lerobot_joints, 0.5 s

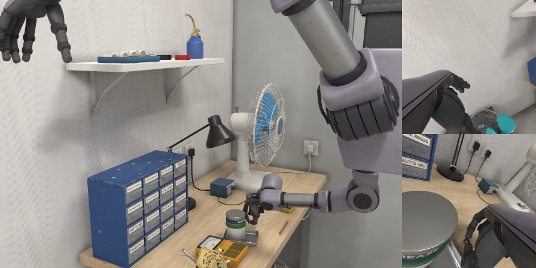R joints -8 8 90 -22 -56 63, 427 -385 43, 9 7 -99, 65 -76 0, 2, tips 15 33 109, 22 54 110, 5 45 64, -12 43 57, -28 39 52. L joints -22 147 64 -20 54 163, 592 425 714, 0 0 -100, -100 0 0, 96, tips 15 12 123, 26 -105 124, 5 -106 125, -16 -106 122, -40 -102 103. Torso joints 646. Base. Camera 21 949 729, 41 -88 -23, -91 -42 0
{"right_j1.pos": -7.5, "right_j2.pos": 7.7, "right_j3.pos": 89.7, "right_j4.pos": -21.7, "right_j5.pos": -55.9, "right_j6.pos": 62.8, "right_grip.pos": 2, "right_thumb_x.pos": 15.3, "right_thumb_y.pos": 32.9, "right_thumb_z.pos": 108.6, "right_index_x.pos": 21.5, "right_index_y.pos": 54.4, "right_index_z.pos": 110.3, "right_middle_x.pos": 5.0, "right_middle_y.pos": 44.7, "right_middle_z.pos": 64.4, "right_ring_x.pos": -11.7, "right_ring_y.pos": 42.6, "right_ring_z.pos": 57.1, "right_little_x.pos": -27.5, "right_little_y.pos": 39.1, "right_little_z.pos": 52.2, "left_j1.pos": -22.1, "left_j2.pos": 146.7, "left_j3.pos": 64.5, "left_j4.pos": -20.3, "left_j5.pos": 53.8, "left_j6.pos": 162.9, "left_grip.pos": 100, "left_thumb_x.pos": 15.0, "left_thumb_y.pos": 12.0, "left_thumb_z.pos": 123.1, "left_index_x.pos": 25.9, "left_index_y.pos": -105.4, "left_index_z.pos": 124.4, "left_middle_x.pos": 5.0, "left_middle_y.pos": -106.2, "left_middle_z.pos": 125.3, "left_ring_x.pos": -16.1, "left_ring_y.pos": -106.4, "left_ring_z.pos": 121.7, "left_little_x.pos": -39.7, "left_little_y.pos": -102.0, "left_little_z.pos": 103.2, "t1.pos": 646.0, "forward.pos": 0.0, "left.pos": 0.0, "turn_left.pos": 0.0}

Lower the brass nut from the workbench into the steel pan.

{"right_j1.pos": -8.0, "right_j2.pos": -1.7, "right_j3.pos": 89.6, "right_j4.pos": -37.6, "right_j5.pos": -65.7, "right_j6.pos": 85.5, "right_grip.pos": 0, "right_thumb_x.pos": 16.5, "right_thumb_y.pos": 37.1, "right_thumb_z.pos": 107.2, "right_index_x.pos": 20.6, "right_index_y.pos": 49.9, "right_index_z.pos": 107.8, "right_middle_x.pos": 5.0, "right_middle_y.pos": 44.1, "right_middle_z.pos": 65.1, "right_ring_x.pos": -11.6, "right_ring_y.pos": 42.7, "right_ring_z.pos": 57.0, "right_little_x.pos": -27.2, "right_little_y.pos": 38.7, "right_little_z.pos": 52.6, "left_j1.pos": -22.1, "left_j2.pos": 146.7, "left_j3.pos": 64.5, "left_j4.pos": -20.3, "left_j5.pos": 53.8, "left_j6.pos": 162.9, "left_grip.pos": 100, "left_thumb_x.pos": 15.0, "left_thumb_y.pos": 12.0, "left_thumb_z.pos": 123.1, "left_index_x.pos": 25.9, "left_index_y.pos": -105.4, "left_index_z.pos": 124.4, "left_middle_x.pos": 5.0, "left_middle_y.pos": -106.2, "left_middle_z.pos": 125.3, "left_ring_x.pos": -16.1, "left_ring_y.pos": -106.4, "left_ring_z.pos": 121.7, "left_little_x.pos": -39.7, "left_little_y.pos": -102.0, "left_little_z.pos": 103.2, "t1.pos": 646.0, "forward.pos": 0.0, "left.pos": 0.0, "turn_left.pos": 0.0}
